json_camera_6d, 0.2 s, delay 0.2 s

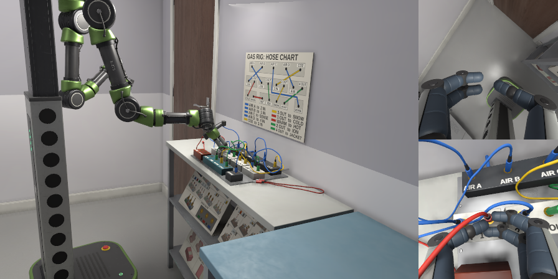R 71 46 1627, 51 72 47, 38 30 -88, 0, tips 0 -8 128, 12 13 132, -12 -1 126. L -507 -219 1948, -12 83 55, 86 37 -36, 16, tips 0 17 130, 12 -16 131, -12 -16 130. Base. Camera 1334, 3 -97 -24
{"right": {"position": [0.071, 0.046, 1.627], "rotation": [0.772, -0.624, 0.118, 0.377, 0.301, -0.876], "gripper": 0.000, "thumb": [0.000, -0.008, 0.128], "index": [0.012, 0.013, 0.132], "middle": [-0.012, -0.001, 0.126]}, "left": {"position": [-0.507, -0.219, 1.948], "rotation": [0.503, -0.426, 0.752, 0.856, 0.369, -0.363], "gripper": 0.016, "thumb": [0.000, 0.017, 0.130], "index": [0.012, -0.016, 0.131], "middle": [-0.012, -0.016, 0.130]}, "base": [0.000, 0.000, 0.000]}

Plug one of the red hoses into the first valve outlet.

{"right": {"position": [0.069, 0.052, 1.629], "rotation": [0.775, -0.620, 0.120, 0.377, 0.300, -0.876], "gripper": 0.000, "thumb": [0.000, 0.011, 0.111], "index": [0.012, -0.010, 0.118], "middle": [-0.012, -0.009, 0.120]}, "left": {"position": [-0.506, -0.219, 1.948], "rotation": [0.503, -0.426, 0.752, 0.855, 0.369, -0.363], "gripper": 0.016, "thumb": [0.000, 0.018, 0.130], "index": [0.012, -0.016, 0.131], "middle": [-0.012, -0.015, 0.131]}, "base": [0.000, 0.000, 0.000]}
